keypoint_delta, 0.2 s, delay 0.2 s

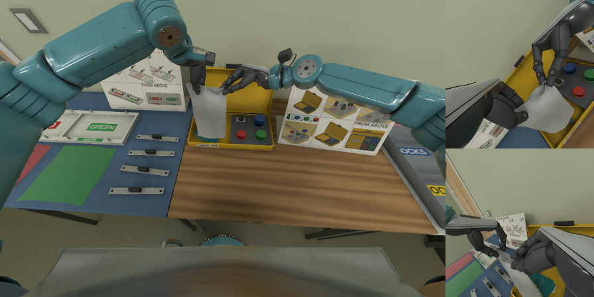R 8 272 415, -85 45 -28, -31 0 95, 0, tips 14 40 125, 21 52 126, 4 53 125. L -77 276 420, -5 100 0, -21 -1 -98, 0, tips 16 -41 123, 21 -55 124, 4 -55 124. Base. Head 0 55. Camera 556, 0 82 57, 100 0 0

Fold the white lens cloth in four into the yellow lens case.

R486500515499501504500501505t502510497i499493497m500498499 L487499514498499500499499509t500498499i500503499m500500500 B500500500 E500500
